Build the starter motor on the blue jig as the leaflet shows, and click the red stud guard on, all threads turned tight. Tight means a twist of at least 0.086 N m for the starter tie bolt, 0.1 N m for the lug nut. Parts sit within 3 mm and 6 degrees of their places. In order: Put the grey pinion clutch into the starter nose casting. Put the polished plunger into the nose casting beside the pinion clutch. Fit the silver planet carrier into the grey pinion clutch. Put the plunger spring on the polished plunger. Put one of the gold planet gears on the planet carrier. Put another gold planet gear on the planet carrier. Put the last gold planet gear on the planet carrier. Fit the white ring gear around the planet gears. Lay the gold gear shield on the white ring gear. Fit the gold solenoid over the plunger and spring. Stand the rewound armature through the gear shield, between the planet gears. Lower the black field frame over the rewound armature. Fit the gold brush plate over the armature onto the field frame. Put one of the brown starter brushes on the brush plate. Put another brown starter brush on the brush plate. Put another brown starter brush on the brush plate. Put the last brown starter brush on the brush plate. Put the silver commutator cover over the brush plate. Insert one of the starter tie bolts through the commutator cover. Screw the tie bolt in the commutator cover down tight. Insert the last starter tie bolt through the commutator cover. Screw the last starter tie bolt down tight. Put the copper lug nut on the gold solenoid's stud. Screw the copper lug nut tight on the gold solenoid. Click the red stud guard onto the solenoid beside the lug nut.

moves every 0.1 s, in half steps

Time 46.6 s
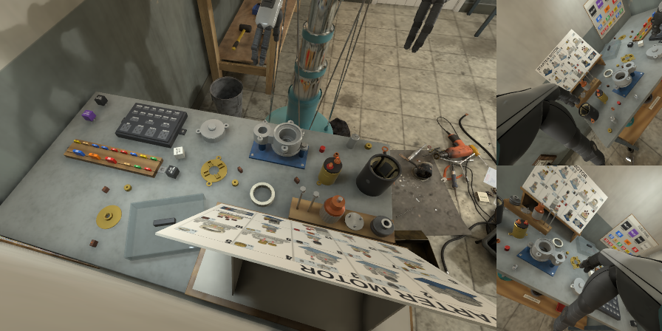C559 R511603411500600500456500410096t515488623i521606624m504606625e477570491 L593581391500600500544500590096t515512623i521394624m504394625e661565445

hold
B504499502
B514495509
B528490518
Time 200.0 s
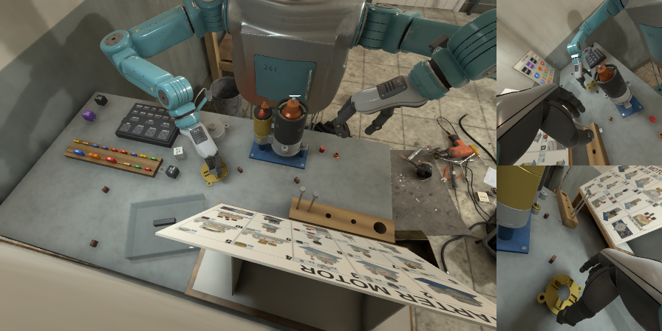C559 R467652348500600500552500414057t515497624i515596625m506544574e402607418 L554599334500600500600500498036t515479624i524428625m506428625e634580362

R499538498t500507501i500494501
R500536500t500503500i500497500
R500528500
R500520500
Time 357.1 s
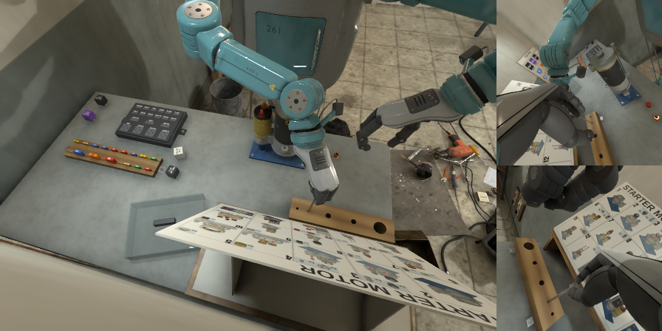C559 R534626309502600494526493404000t515536623i516558625m506544570e472573384 L563599325500600500600500498036t515479624i524428625m506428625e637562371

R499492498m500500497
R500478500m500500497
R500460500
R500442500m500500497
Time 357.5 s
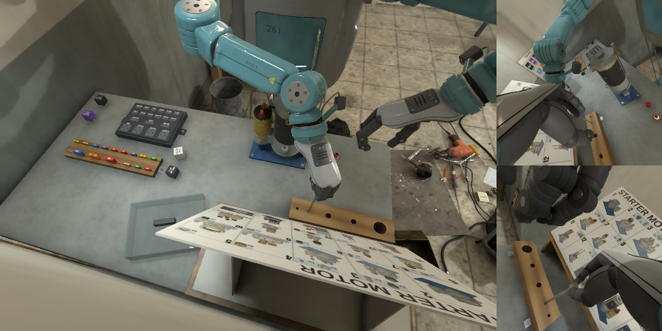C559 R534620309502600494526493404000t515536623i516558625m506544567e471571384 L563599325500600500600500498036t515479624i524428625m506428625e637562371

R499430503500492500500
R497422508500478500500m500500497
R495424516500462500500
R490428525500448500500t502508498i501493498m500501498e458470506
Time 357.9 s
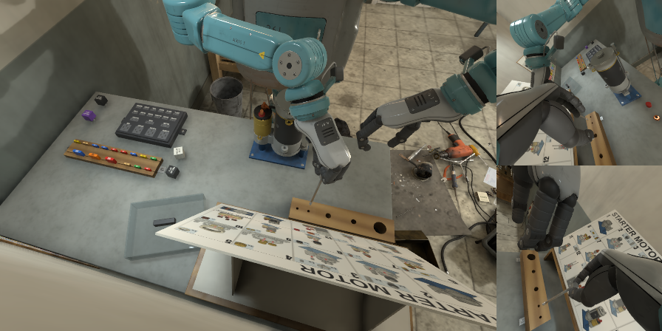C559 R534605311503600494544493411000t515536623i516558625m507544564e468565384 L563599325500600500600500498036t515479624i524428625m506428625e637562371

R488434533500440500500t501504499i500496499e456470506
R487436540500438500500t501506499i500494499e458474510
R486440543502438499500t501507498i501493497e471482506
R485440546502438499500t501509498i501491497
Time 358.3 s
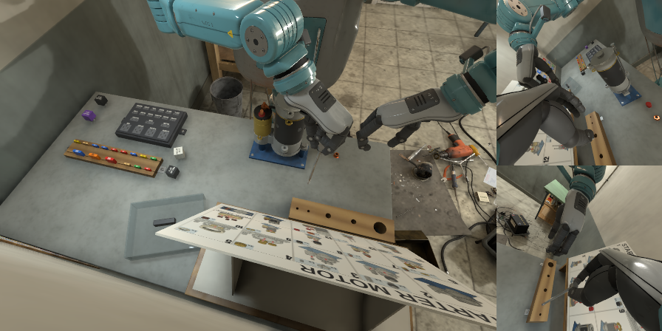C559 R531592320506600496578493438001t516535624i516558625m507545563e459559385 L563599325500600500600500498036t515479624i524428625m506428625e637562371

R485444546502438499500t501510497i501490496
R483444547500438500500t502511496i502489496
R484444548501438502500t501512496
R485446550501438502500
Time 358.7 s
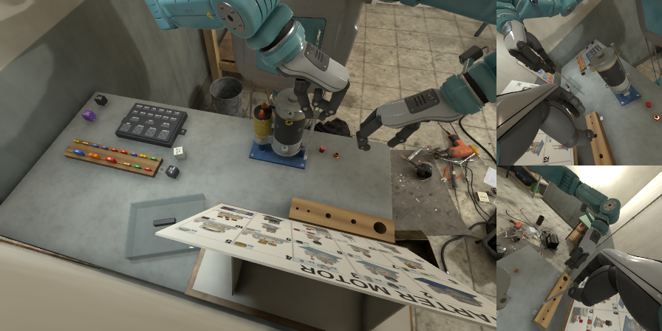C559 R528580330507600498597493477001t516536624i516558625m507545563e459557386 L563599325500600500600500498036t515479624i524428625m506428625e637562371

R485448550503438501500
R483450551503438501500e527460504
R482450554501438502500e523444511
R482452556501440502500e524442512 Le500500500
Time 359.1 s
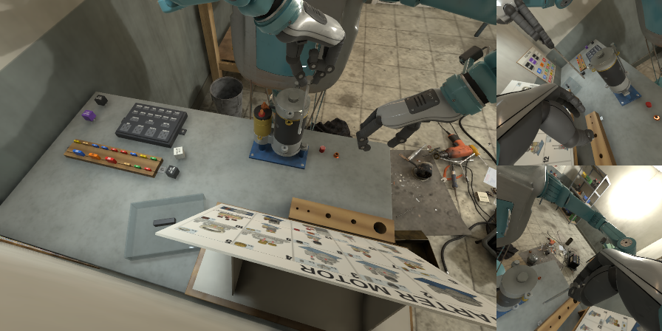C559 R524569341507600501597493521001t516536624i516558625m507545563e463550386 L563599325500600500600500498036t515479624i524428625m506428625e637562371

R483458556501442502500e528454511
R483470551503448501500e522464509
R487484540502458499500e512478505
R491502527500470500500e506494499
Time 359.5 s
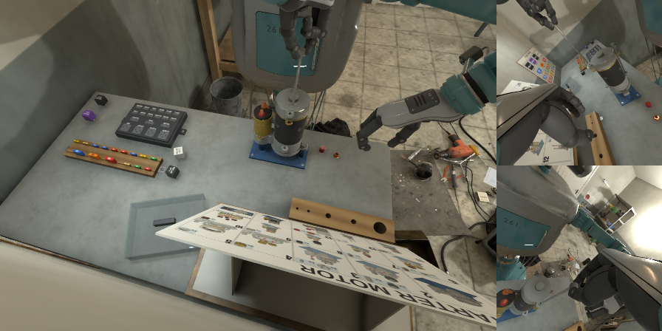C559 R521564350506600504585493553001t516536624i516558625m507545563e466542388 L563599325500600500600500498036t515479624i524428625m506428625e637562371

R496510513501482502500t501509497i501491497e504504500
Rt501505498i501495498
Rt501504499i500496499
Rm500500501
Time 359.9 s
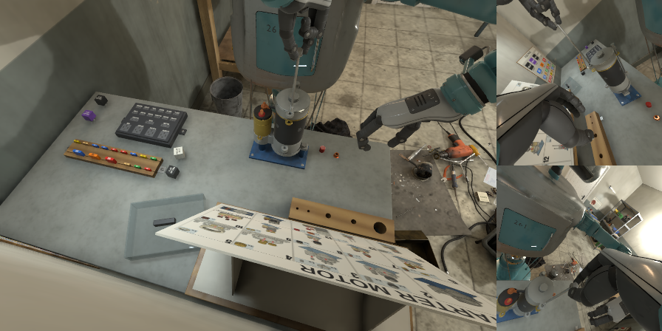C559 R521565351505600504582493557001t516535624i516558625m507545563e467542388 L563599325500600500600500498036t515479624i524428625m506428625e637562371

hold
Rm500499502
hold
R499502498499500503500
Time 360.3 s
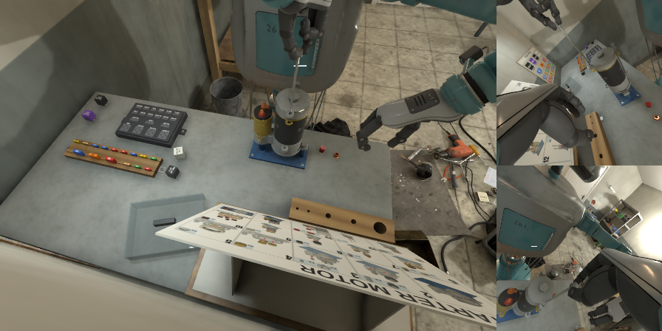C559 R521565351505600505582493557001t516535624i516559625m507544565e467542388 L563599325500600500600500498036t515479624i524428625m506428625e637562371

R499506498
R502508499
R500508500
R500506500
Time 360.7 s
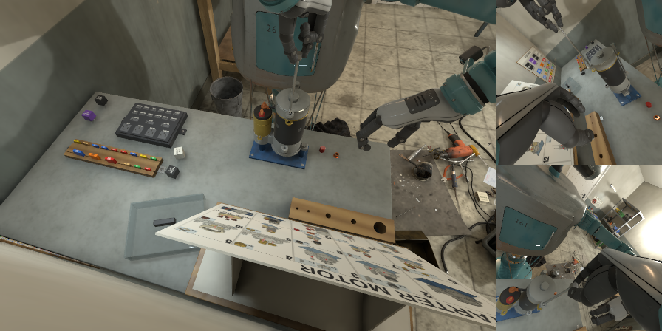C559 R521566351504600504582494557001t516535624i516559625m507544565e467543388 L563599325500600500600500498036t515479624i524428625m506428625e637562371

R500504500
R500506500
R500508500
R500510500
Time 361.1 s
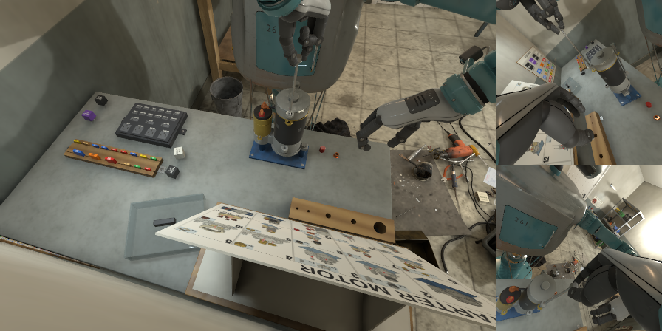C559 R521568351504600504582494557001t516535624i516559625m507544565e466544388 L563599325500600500600500498036t515479624i524428625m506428625e637562371

R500510500
R500512500
R500512500
R500512500
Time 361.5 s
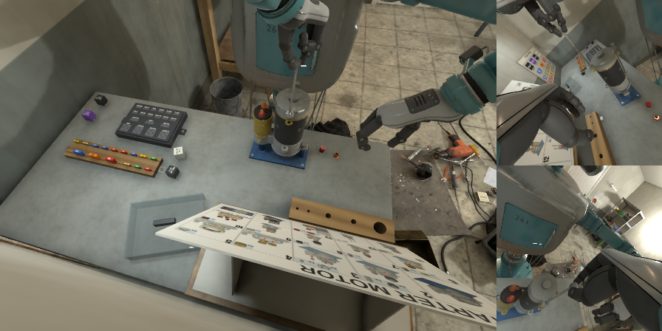C559 R521570351504600504582494557001t516535624i516559625m507544565e465545388 L563599325500600500600500498036t515479624i524428625m506428625e637562371

R500512500
R498512501
R498512501
R500510500
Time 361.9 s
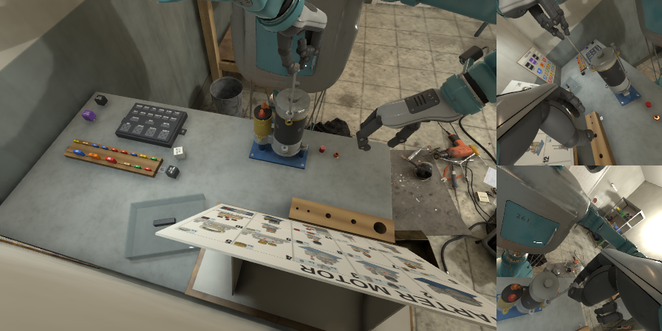C559 R521573351504600504582495557001t516535624i516559625m507544565e464547387 L563599325500600500600500498036t515479624i524428625m506428625e637562371

R500510500
R500510500
R500508500
R500506500
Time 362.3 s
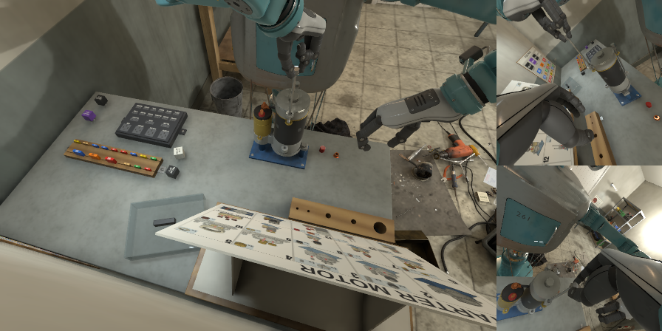C559 R521575351504600504582494557001t516535624i516559625m507544565e463548387 L563599325500600500600500498036t515479624i524428625m506428625e637562371

hold
hold
hold
R500508500
R500518500
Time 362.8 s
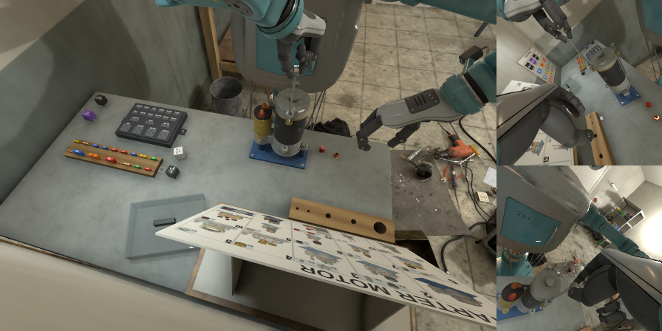C559 R521575351504600504582494557001t516535624i516559625m507544565e463548387 L563599325500600500600500498036t515479624i524428625m506428625e637562371

R500532500e487512500
R500540500e486516498
R500548500e487524496
R500552500e487530496
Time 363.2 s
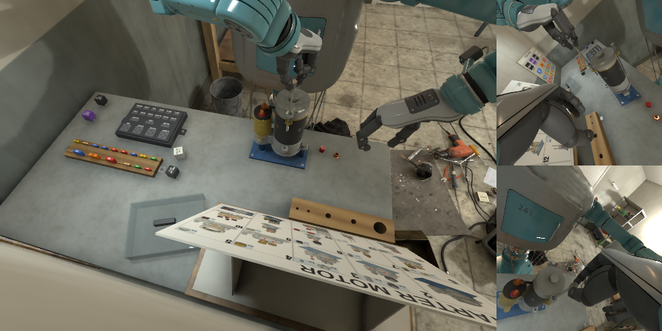C559 R521583351504600504582494557001t516535624i516559625m507544565e460552386 L563599325500600500600500498036t515479624i524428625m506428625e637562371

R500556500e484526499
R500554500
R500550500
R500542500
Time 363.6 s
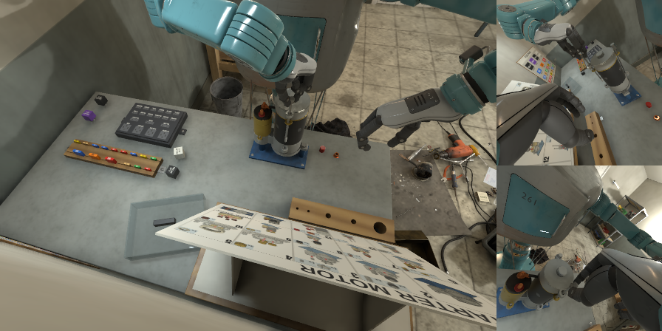C559 R521593351504600504582494557001t516535624i516559625m507544565e458558386 L563599325500600500600500498036t515479624i524428625m506428625e637562371

R500532500
R500522500
R500510500
hold
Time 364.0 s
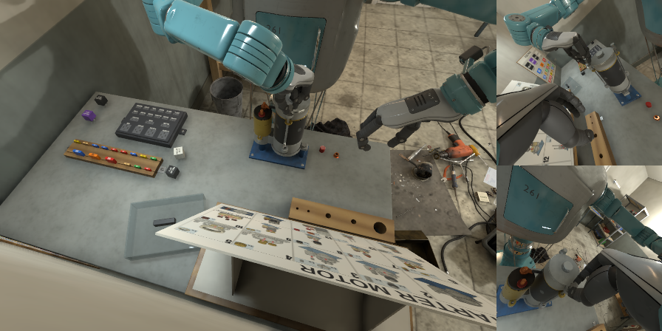C559 R521600351504600504582494557001t516535624i516559625m507544565e457561386 L563599325500600500600500498036t515479624i524428625m506428625e637562371

hold
hold
R502500499501500502500
R504502498502500504500
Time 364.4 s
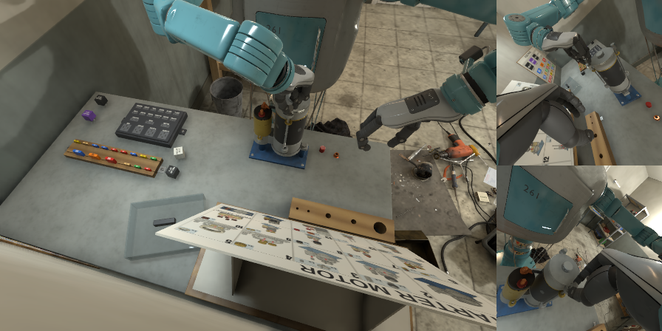C559 R521600351503600505582495557001t516535624i516559625m507544565e457561386 L563599325500600500600500498036t515479624i524428625m506428625e637562371

R504504498
R502506499
R500506500
R500506500
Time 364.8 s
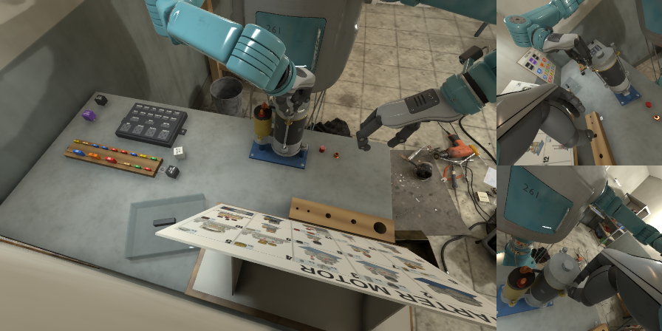C559 R521601351502600505582495557001t516535624i516559625m507544565e458561385 L563599325500600500600500498036t515479624i524428625m506428625e637562371

R500504500t499504499i501494498
R500504500
R500504500
R500506500
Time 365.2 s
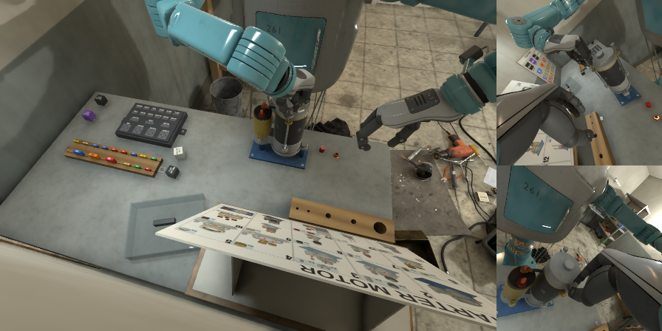C559 R521602351502600505582495557001t516535624i516558625m507544565e458562385 L563599325500600500600500498036t515479624i524428625m506428625e637562371

R500498500
Ri501495499
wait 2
Rt500504499
R499500498
R499500498500506500500
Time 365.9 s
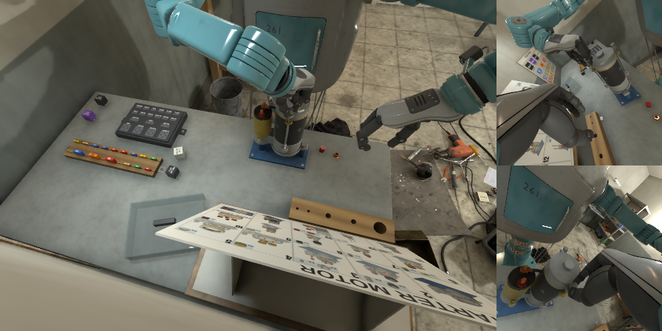C559 R521602351502600505582495557001t515535624i516559626m507544565e458562385 L563599325500600500600500498036t515479624i524428625m506428625e637562371

R499500498500526500500
R497500499500548500500i500495498m500500501
R497500499500572500500e421486525
R497500499500590500500t501505499i501494498
